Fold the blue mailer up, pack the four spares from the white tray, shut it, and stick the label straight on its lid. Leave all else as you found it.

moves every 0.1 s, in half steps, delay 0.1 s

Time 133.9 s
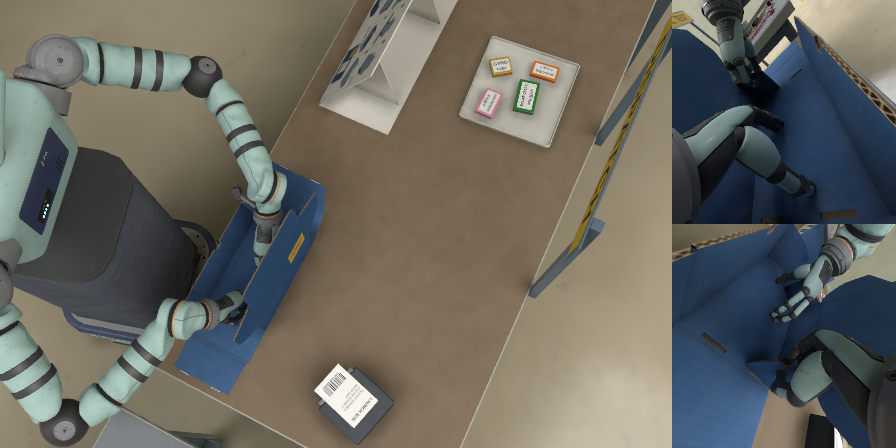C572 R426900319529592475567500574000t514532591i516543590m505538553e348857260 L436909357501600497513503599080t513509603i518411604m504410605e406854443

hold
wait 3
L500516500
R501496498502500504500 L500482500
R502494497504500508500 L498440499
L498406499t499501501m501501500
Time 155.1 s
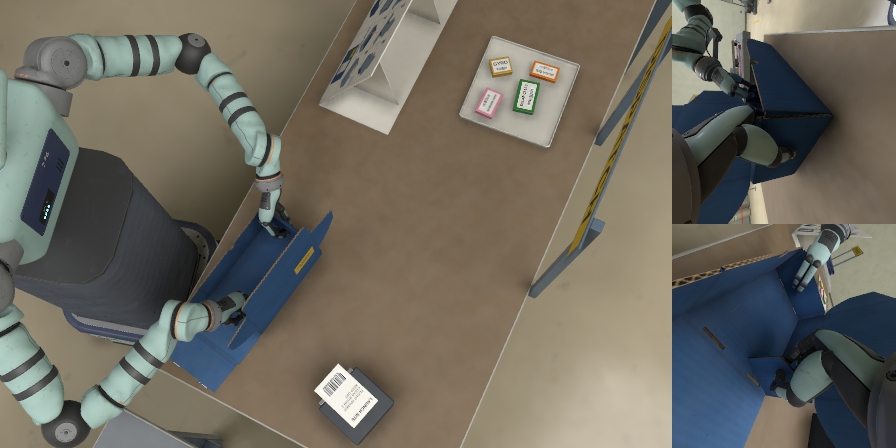C572 R426900319525594476568500574000t515531590i516543590m505538553e349855259 L449900370551582473546500589003t512466604i520451604m505449606e397859461

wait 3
L499496502
hold
hold
L498506499500508500500t505470483i497517492m499512495
L500516497500514500500t505473486i497515493m499511495
L502518494500510500500t504474487i497514494m499510496
L503520492t504476488i498513494m500508496
L506526492t504477489i500511495
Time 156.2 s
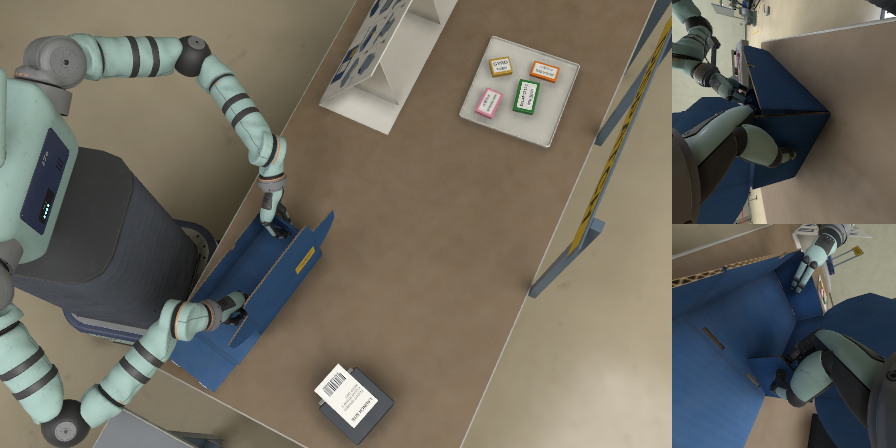C572 R426900319525594476568500574000t515531590i516543590m505538553e349855260 L449903370549581470552500585003t511467604i517452604m503450605e398860459

L506530492t504477490i500510496
L506530495t505477490m500507498
L504528498t505477490i499508497
L504528498
hold
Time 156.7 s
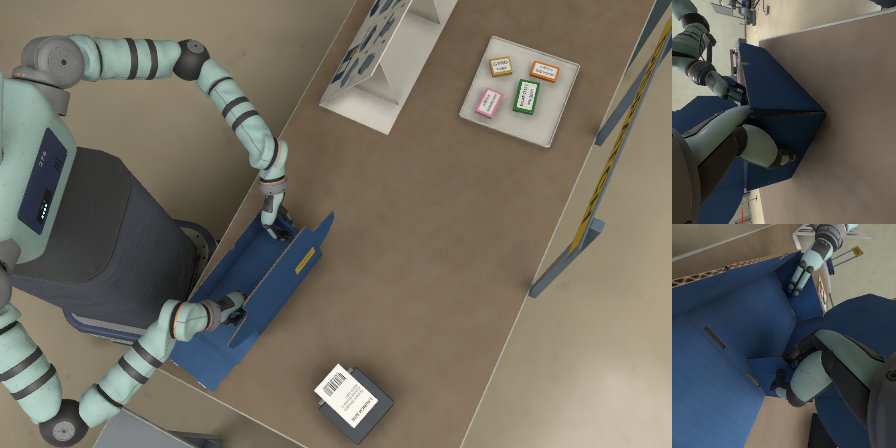C572 R426900319526594476568500574000t515531590i516543590m505538553e349855260 L449905369549582470552500586003t509468604i518453603m503452604e398860458

Lt506477491
hold
Lm501506498
hold
hold
